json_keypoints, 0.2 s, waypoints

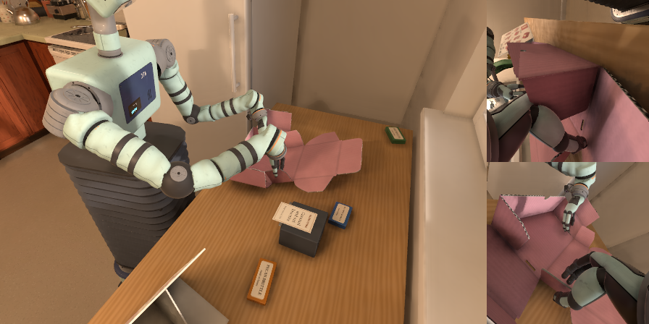R 550 21 860, 10 -9 -99, 12 99 -8, 24, tips 12 21 104, 18 58 105, 3 57 105. L 502 265 807, 70 6 -71, 2 99 10, 48, tips 13 -10 104, 18 -70 105, 3 -70 105. Base. Camera 621 -710 1497, -20 75 -63, 97 24 -2
{"right": {"points": [538.5, 31.8, 979.0, 547.5, -1.4, 862.0, 552.8, 42.5, 858.3], "thumb": [12.5, 20.7, 104.4], "index": [18.1, 57.9, 105.1], "middle": [3.1, 57.4, 104.9]}, "left": {"points": [418.0, 258.1, 892.7, 502.2, 299.1, 810.4, 501.0, 231.9, 803.5], "thumb": [13.0, -9.6, 104.4], "index": [17.6, -69.6, 105.2], "middle": [3.5, -69.7, 105.1]}, "base": [0.0, 0.0, 0.000]}

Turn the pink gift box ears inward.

{"right": {"points": [539.6, 31.4, 977.9, 548.5, -1.5, 860.9, 553.8, 41.7, 857.2], "thumb": [12.5, 21.7, 104.4], "index": [18.0, 57.8, 105.1], "middle": [3.2, 57.7, 105.0]}, "left": {"points": [418.7, 258.8, 887.9, 503.9, 299.3, 806.4, 502.9, 232.3, 799.9], "thumb": [12.8, -10.3, 104.4], "index": [17.6, -68.6, 105.2], "middle": [3.5, -68.8, 105.1]}, "base": [0.6, -0.8, 0.001]}
